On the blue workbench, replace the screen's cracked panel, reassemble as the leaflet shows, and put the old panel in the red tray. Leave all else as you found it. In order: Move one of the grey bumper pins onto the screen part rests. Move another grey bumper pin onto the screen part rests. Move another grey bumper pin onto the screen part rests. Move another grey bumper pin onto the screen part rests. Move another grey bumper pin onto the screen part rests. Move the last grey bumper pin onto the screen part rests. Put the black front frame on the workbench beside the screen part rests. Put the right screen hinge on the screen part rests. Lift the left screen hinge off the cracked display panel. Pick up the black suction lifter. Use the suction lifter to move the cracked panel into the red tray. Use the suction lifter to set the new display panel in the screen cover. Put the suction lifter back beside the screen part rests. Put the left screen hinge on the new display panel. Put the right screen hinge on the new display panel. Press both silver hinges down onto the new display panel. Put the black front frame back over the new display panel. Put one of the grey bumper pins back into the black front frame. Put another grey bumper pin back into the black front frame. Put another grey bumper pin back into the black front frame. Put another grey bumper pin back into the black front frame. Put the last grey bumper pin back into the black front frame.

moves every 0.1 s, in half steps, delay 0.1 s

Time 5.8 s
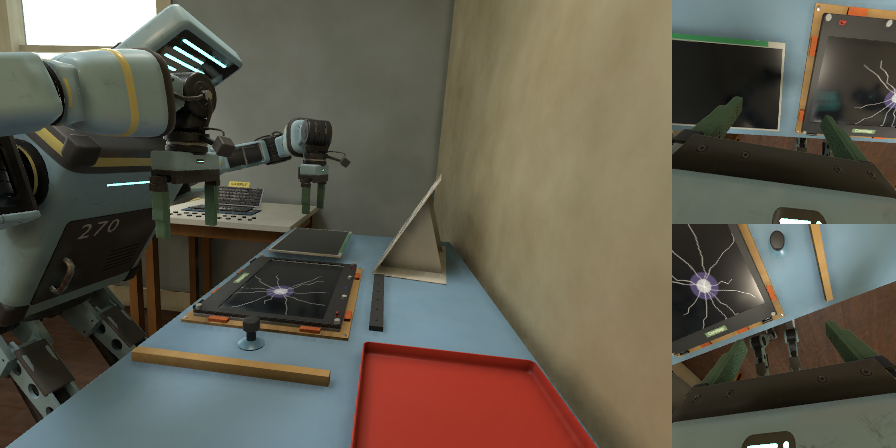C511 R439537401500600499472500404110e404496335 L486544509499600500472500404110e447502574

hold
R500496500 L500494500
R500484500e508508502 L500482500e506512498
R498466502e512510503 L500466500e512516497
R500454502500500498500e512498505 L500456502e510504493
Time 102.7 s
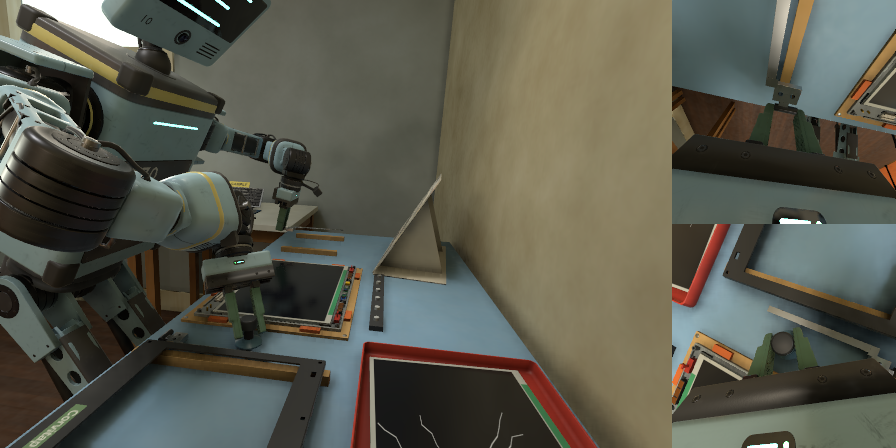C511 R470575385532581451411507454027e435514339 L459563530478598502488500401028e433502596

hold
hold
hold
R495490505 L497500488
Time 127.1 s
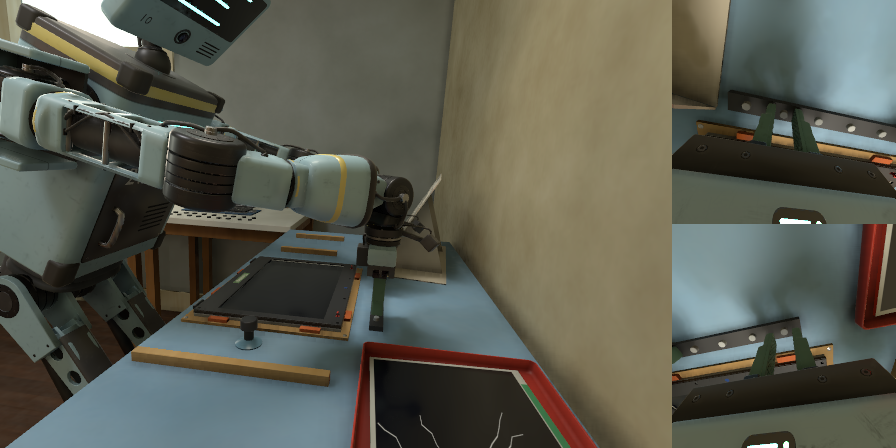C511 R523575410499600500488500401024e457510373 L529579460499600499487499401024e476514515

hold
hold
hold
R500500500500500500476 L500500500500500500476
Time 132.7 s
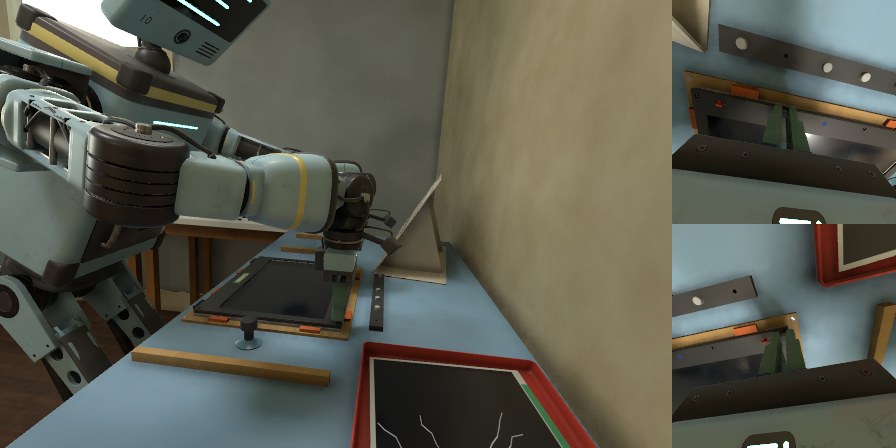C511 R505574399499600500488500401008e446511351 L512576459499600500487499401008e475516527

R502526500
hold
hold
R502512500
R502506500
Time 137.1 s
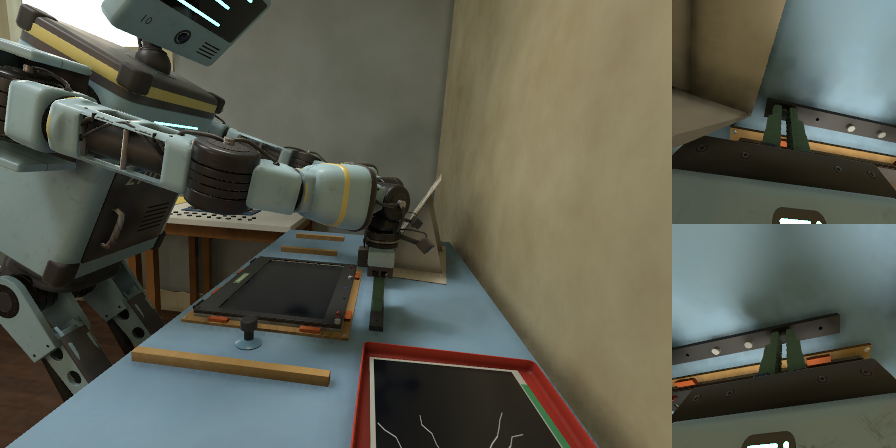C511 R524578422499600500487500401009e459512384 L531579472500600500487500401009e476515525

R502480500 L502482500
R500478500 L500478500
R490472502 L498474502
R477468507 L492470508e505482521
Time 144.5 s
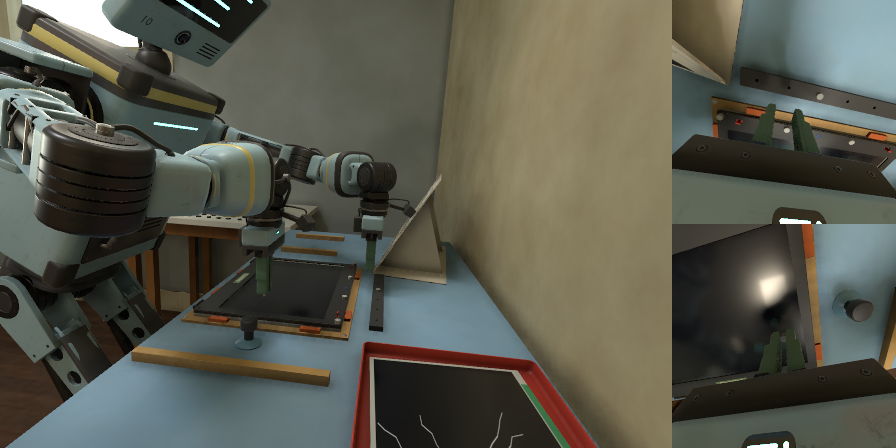C511 R464568412500600499488499401009e436512339 L525570456499600500487500401024e476511512

R395506478 L512534454
R410508491 L508542482
R433510501e483508489 L503540495
R462508502 L502526500
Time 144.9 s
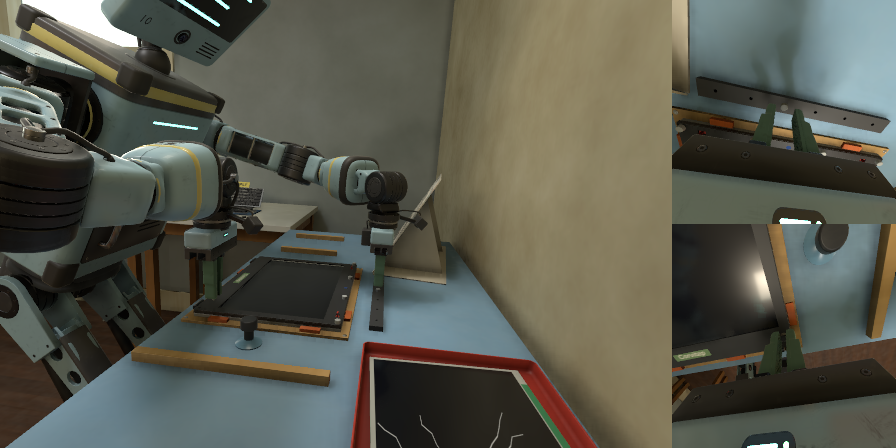C511 R445570408500600499488499401009e429514333 L527575447499600500487500401024e474512502

R486504501
hold
hold
hold
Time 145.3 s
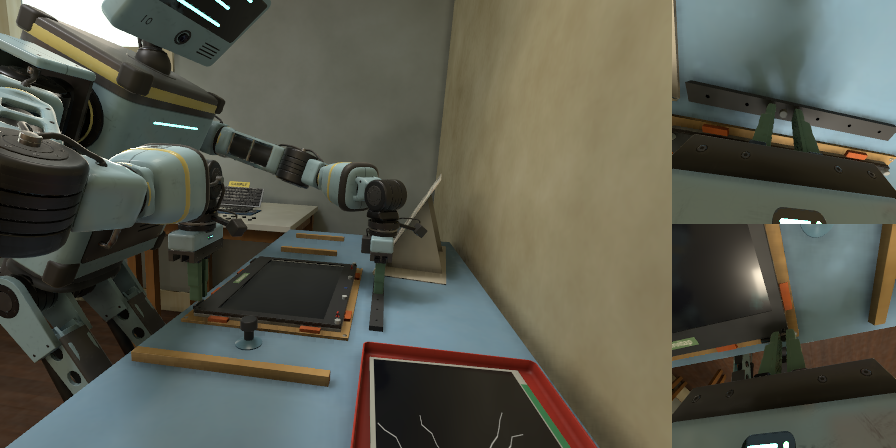C511 R440571408500600499488499401009e428514333 L528579447500600500487500401024e474513502

hold
hold
R502500502
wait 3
L500500500500500500476
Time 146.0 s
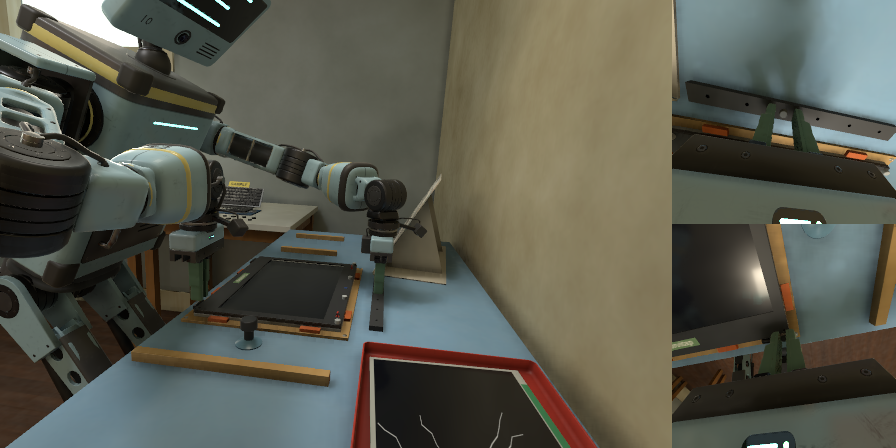C511 R441571408500600499488499401009e428514333 L528579447500600500487500401024e474513502

hold
hold
hold
L500498500
L500492500
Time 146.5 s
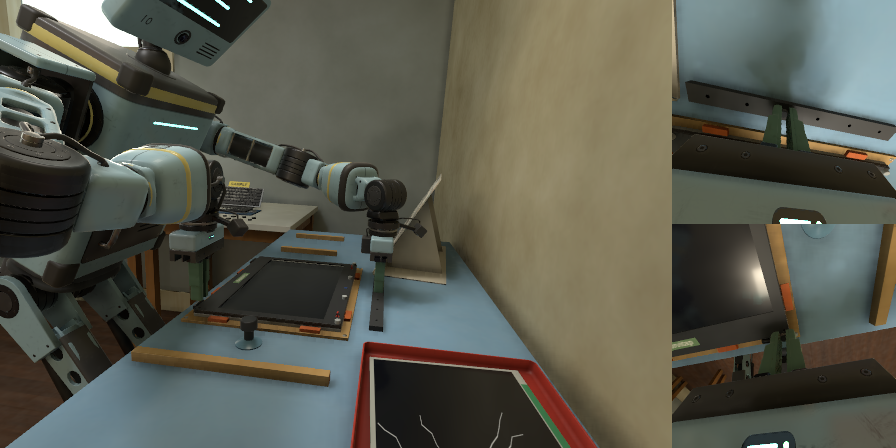C511 R441571408500600499488499401009e428514333 L528579447500600500487500401008e474513502

L500486500
L500480500
L498474502
L492464508
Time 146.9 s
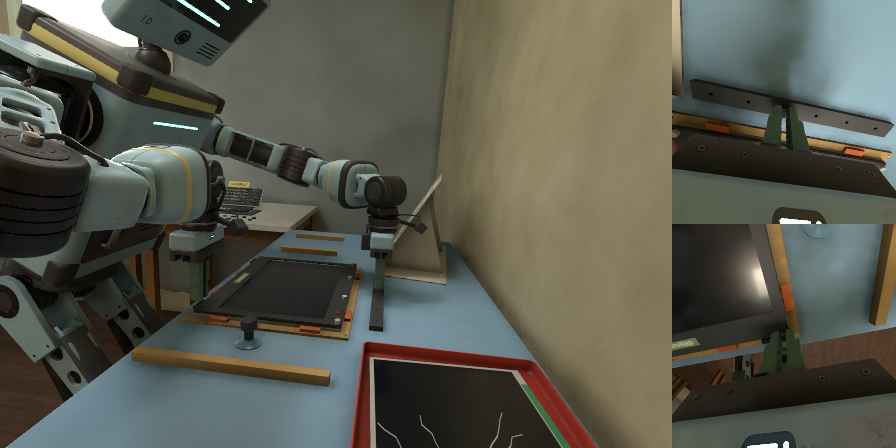C511 R441571408500600499488499401009e428514333 L528576447500600500487500401008e474512503

L477464517
L452476533e512502581
L432492546e505512599
L420498556e496518603
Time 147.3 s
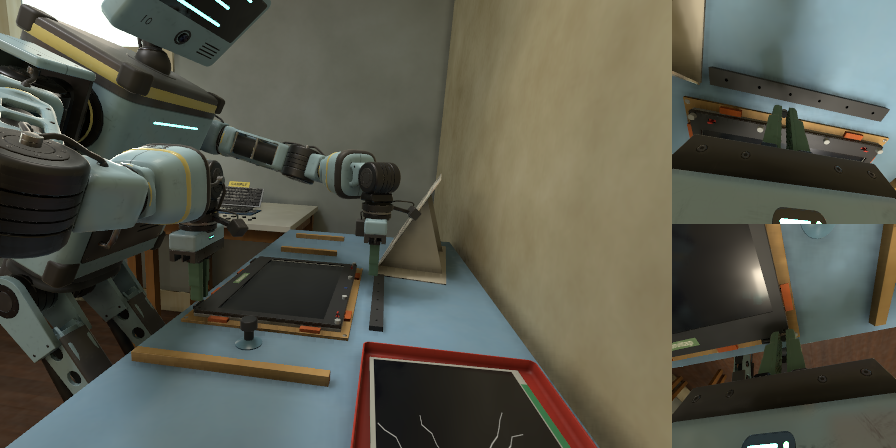C511 R441571408500600499488499401009e428514333 L522569451500600500487500401008e476511513

R500500500 L413500560e489518601
L407500563
L406502564
L408500565
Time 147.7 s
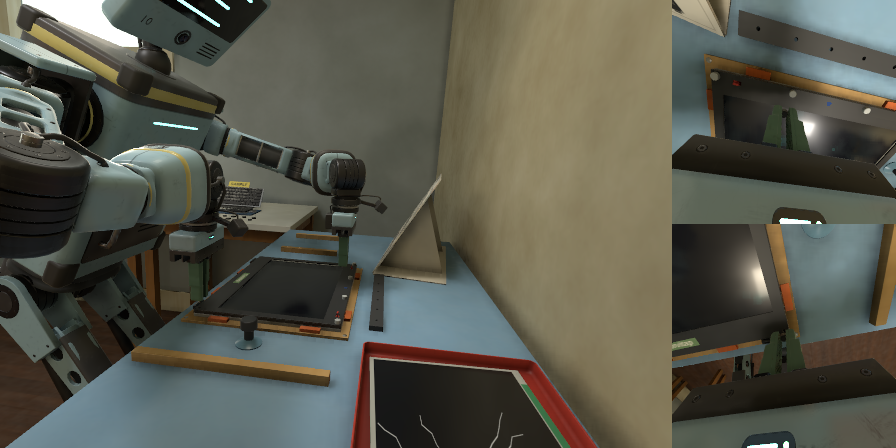C511 R441571408500600499488499401009e428514333 L504569463500600500487500401008e475515535

L408502565
L407500563e470504576
L407500563e467498573
L407500563
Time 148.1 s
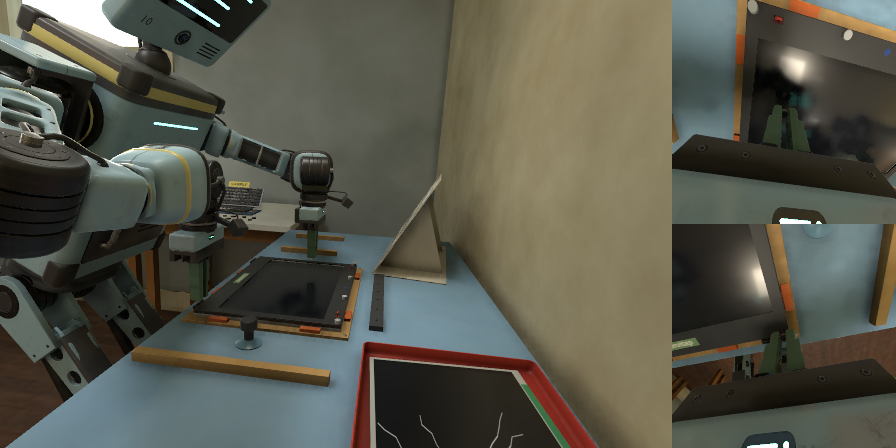C511 R441571408500600499488499401009e428514333 L483568479500600500487500401008e467517557

L407502563
L406504558
L403508550
L415514533
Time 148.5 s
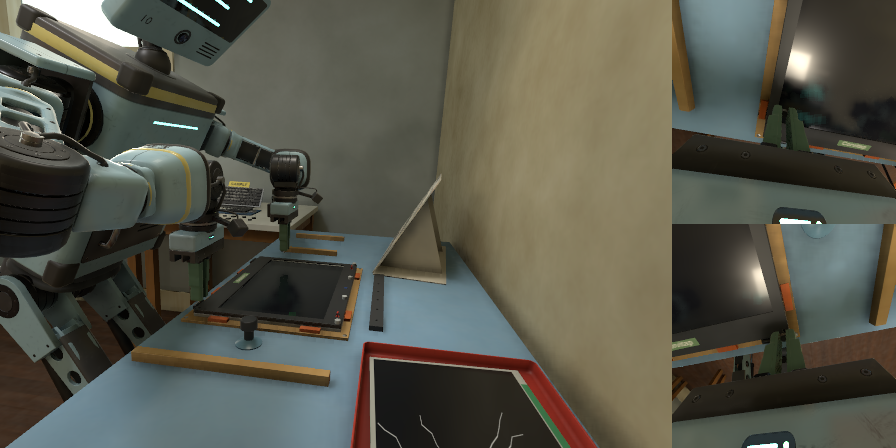C511 R441571408500600499488499401009e428514333 L465569491500600500487500401008e460518568

L434514519500500502500
L462510506
L486504501
hold
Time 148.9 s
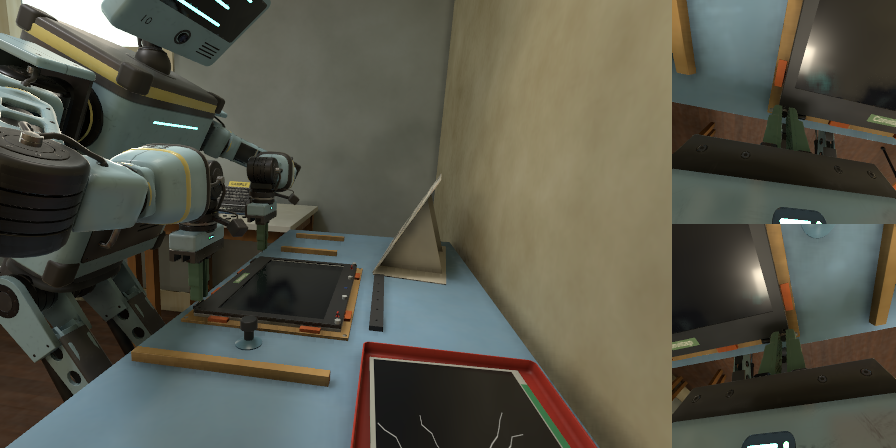C511 R440571408500600499488499401009e428514333 L451571495499600500487500401008e455520573

L500500500
hold
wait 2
R498510500 L502510500e500498502
R498518500 L502520502e498502502
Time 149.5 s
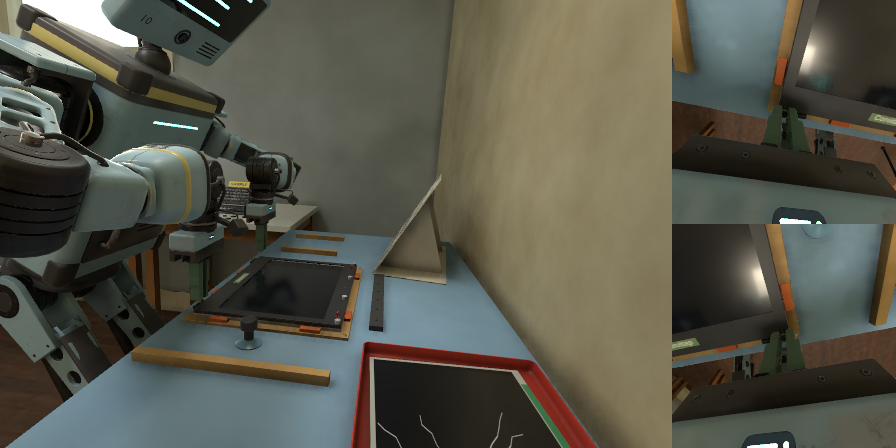C511 R441571408500600499488499401009e428514333 L451571495499600500487500401008e455520573

R498522500 L502524502e497506503
R500520500 L502522500
R500518500 L500520500
R500522500 L500522500
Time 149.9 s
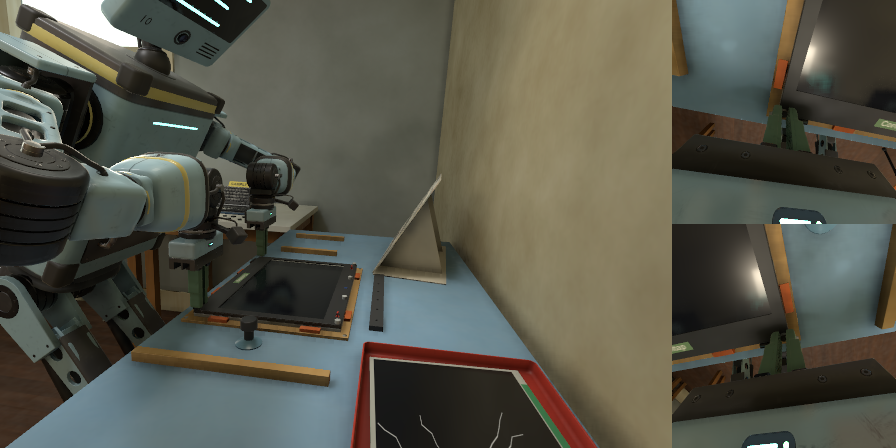C511 R440574408500600499488499401009e428516333 L451575496499600500487500401008e454521573

L500518500
hold
R500508500 L500508500
R500502500 L500504500
hold
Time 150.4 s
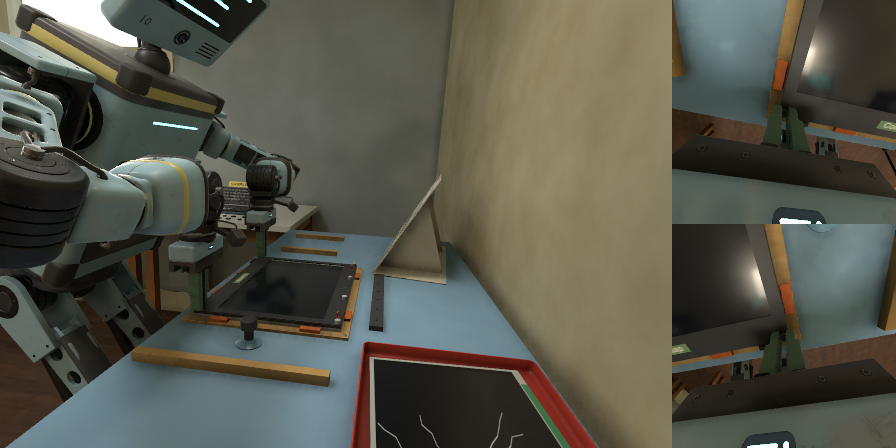C511 R440575408500600499488499401009e427517333 L451576496499600500487500401008e454522573

hold
R500500500 L500500500
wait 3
R500500500500500500516 L500500500500500500516
hold
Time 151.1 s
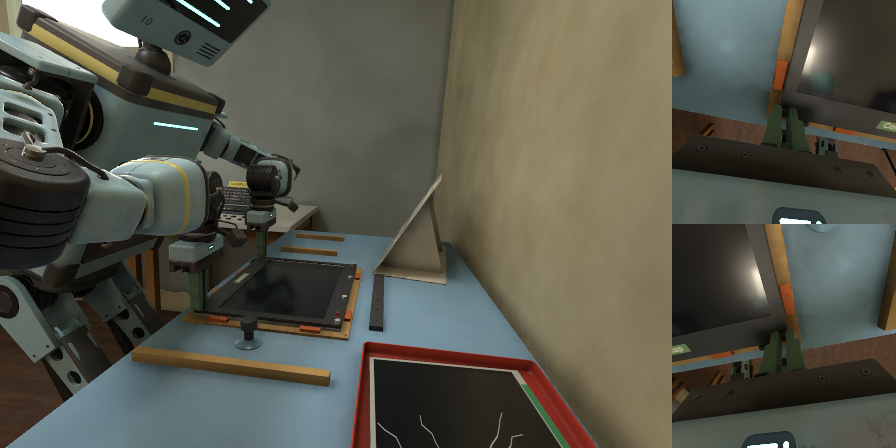C511 R440575408500600499488499401009e427517333 L451576496499600500487500401008e454522573

hold
hold
hold
R501486494 L503486503
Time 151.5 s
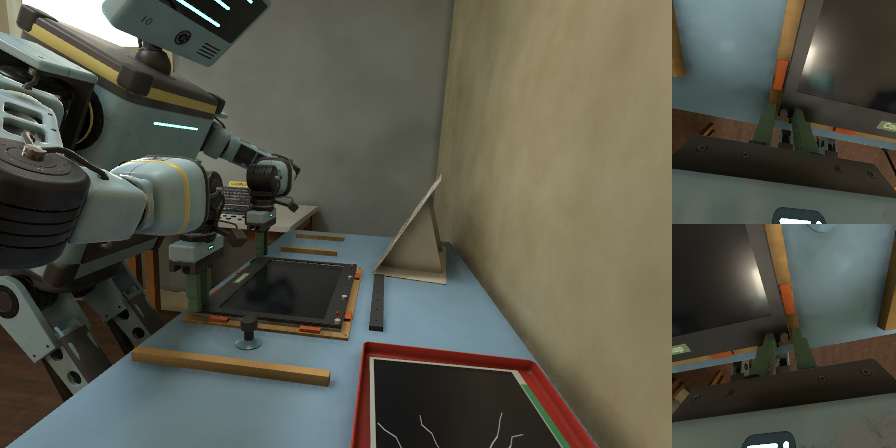C511 R440575408500600499488499401025e427517333 L451576496499600500487500401024e454522573

R503466485500500500536 L506468511500500500536
R508458461 L517458531
R515462437 L530458553
R516466425 L535462566
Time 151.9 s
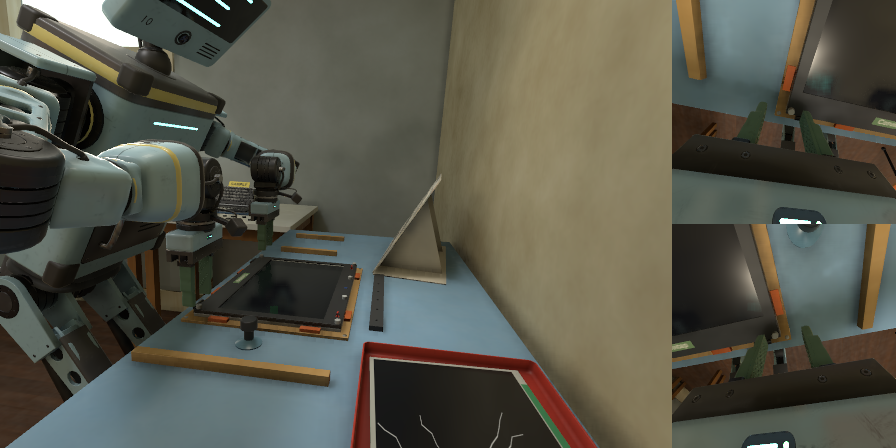C511 R441569402500600499488499401056e425513330 L454569500499600500487500401054e453518576

R517466420502502500500 L538466569
R517466418 L538466571
R517468420 L540466571502500498500
R516472431 L534470562
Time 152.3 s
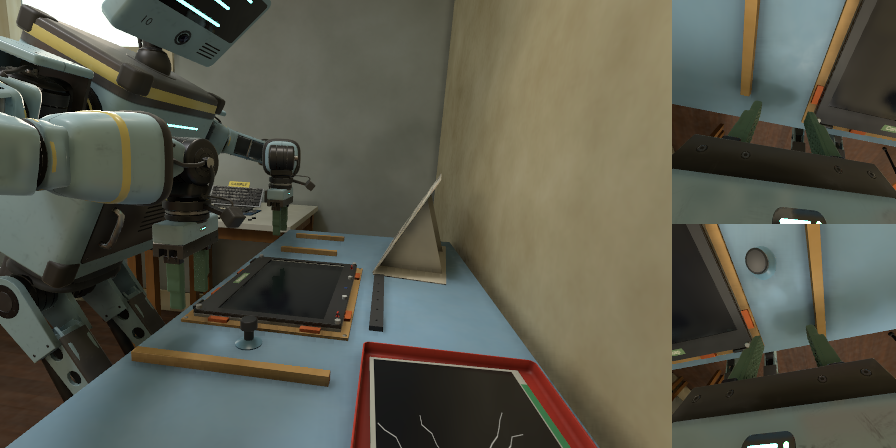C511 R445561385500600500487500401061e409504319 L462561515499600500487500401060e443508588

R512476444 L527476549
R507486466 L517486529
R503496487
L500500502
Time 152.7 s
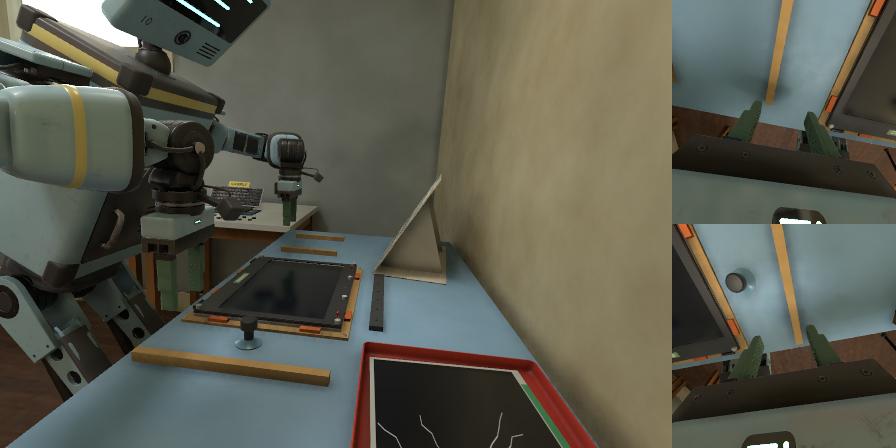C511 R447557375500600500487500401061e399499316 L467557524500600500487500401060e435502594

hold
hold
hold
hold
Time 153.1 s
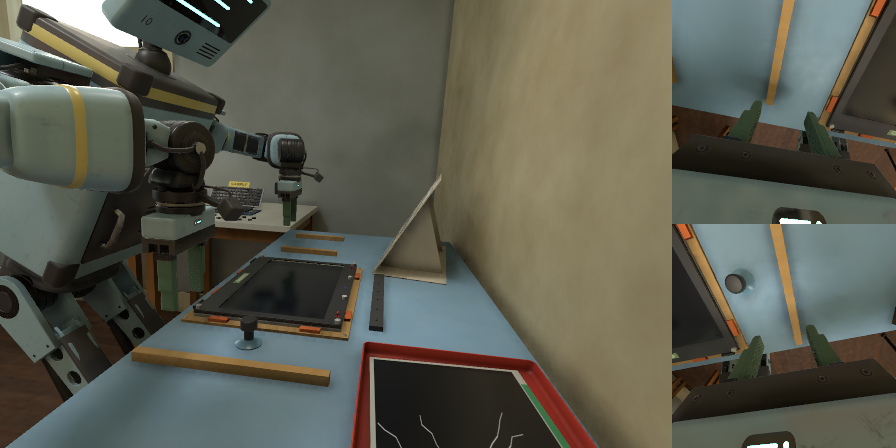C511 R447557375500600500487500401061e399499316 L467557524500600500487500401060e435502594

hold
hold
hold
hold
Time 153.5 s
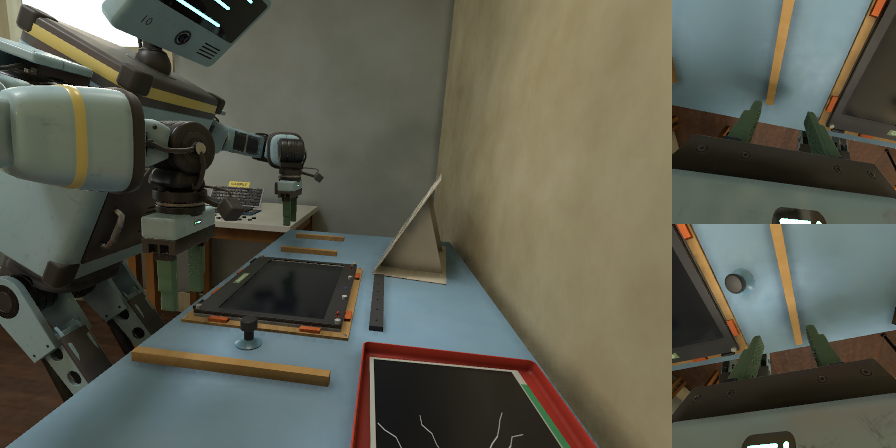C511 R447557375500600500487500401061e399499316 L467557524500600500487500401060e435502594

done
